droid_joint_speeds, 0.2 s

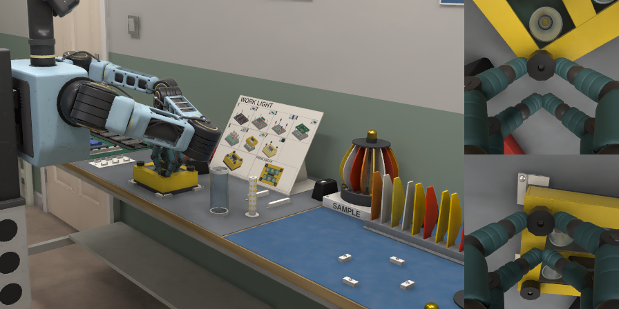R joints 67 19 -73 100 -110 102 158, 421 -16 75, 0 0 -100, -14 99 0, 19, tips 19 -18 131, 19 17 131, -19 6 127, -19 -6 127. L joints 95 33 -104 89 -86 79 -159, 512 133 74, 0 0 -100, -83 56 0, 19, tips 19 17 131, 19 -18 131, -19 -5 127, -19 7 127. Torso joints 651. Base. Camera -575 -1484 604, 63 74 -26, 77 -64 2

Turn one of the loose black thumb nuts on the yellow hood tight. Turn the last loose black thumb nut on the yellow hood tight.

[0.00, -0.01, 0.00, -0.01, 0.00, 0.00, 0.05, 0.96, 0.000, 0.000, 0.000, 0.000, 0.000, 0.000, 0.000, 0.000, 0.000, 0.000, 0.000, 0.000, 0.00, -0.01, 0.01, -0.01, 0.00, 0.02, -0.02, 0.96, 0.000, 0.000, 0.000, 0.000, 0.000, 0.000, 0.000, 0.000, 0.000, 0.000, 0.000, 0.000, 0.000, 0.000, 0.000, 0.00]
